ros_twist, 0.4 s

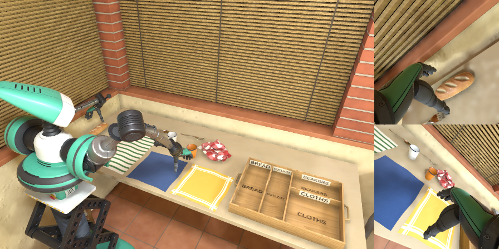R 392 -449 976, 0 0 -100, 100 0 0, 96, tips 15 -12 123, 21 106 124, 4 106 125, -13 107 122, -28 104 102. L 628 381 925, 0 0 -100, 0 -100 0, 96, tips 15 12 123, 21 -106 124, 4 -106 125, -13 -107 122, -28 -104 102. Base. Camera -555 -962 1915, 76 37 -54, 44 -90 -1

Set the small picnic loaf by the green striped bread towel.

right_twist: {linear: {x: 0.000, y: 0.000, z: 0.000}, angular: {x: 0.00, y: 0.00, z: 0.00}}
right_gripper: {position: 0.096}
right_thumb: {thumb_x: 0.000, thumb_y: 0.000, thumb_z: 0.000}
right_index: {index_x: 0.000, index_y: 0.000, index_z: 0.000}
right_middle: {middle_x: 0.000, middle_y: 0.000, middle_z: 0.000}
right_ring: {ring_x: 0.000, ring_y: 0.000, ring_z: 0.000}
right_little: {little_x: 0.000, little_y: 0.000, little_z: 0.000}
left_twist: {linear: {x: 0.009, y: 0.012, z: -0.028}, angular: {x: 0.00, y: 0.00, z: 0.00}}
left_gripper: {position: 0.096}
left_thumb: {thumb_x: 0.000, thumb_y: -0.004, thumb_z: 0.001}
left_index: {index_x: 0.000, index_y: 0.004, index_z: 0.001}
left_middle: {middle_x: 0.000, middle_y: 0.003, middle_z: 0.000}
left_ring: {ring_x: 0.000, ring_y: 0.003, ring_z: 0.000}
left_little: {little_x: 0.000, little_y: 0.004, little_z: 0.001}
cmd_vel: {linear: {x: 0.000, y: -0.001}, angular: {z: -0.001}}
